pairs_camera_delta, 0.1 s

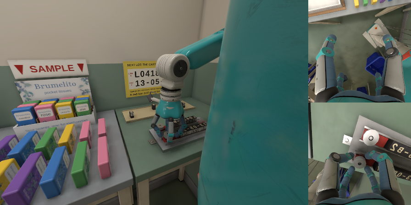R 48 105 387, 0 93 37, 100 0 -1, 39, tips 0 -26 123, 26 0 123, 0 26 123, -26 0 123. L -351 -21 -111, 0 93 37, 50 -32 80, 126, tips 0 73 123, 73 0 123, 0 -73 123, -73 0 123. Base. Head -60 22. Camera 285, 0 -93 -37

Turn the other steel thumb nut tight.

R: position x=-1 y=+0 z=+0 rotation rx=+0.0 ry=+1.9 rz=+0.7 grip=-9 thumb thumb_x=+0 thumb_y=+4 thumb_z=+0 index index_x=-4 index_y=+0 index_z=+0 middle middle_x=+0 middle_y=-5 middle_z=+0 ring ring_x=+4 ring_y=+0 ring_z=+0 | L: position x=+0 y=+0 z=+0 rotation rx=+0.0 ry=+0.0 rz=-0.1 | base forward=+0 left=+0 turn_left=+0.0
